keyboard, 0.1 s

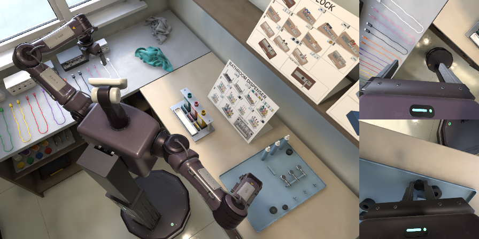R 233 1392 342, 0 100 0, -78 0 63, 25. L -523 1010 1007, 0 100 0, 90 0 -44, 110. Base. Camera 2190, -5 86 52, 100 6 0

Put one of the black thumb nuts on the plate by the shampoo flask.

R> x25
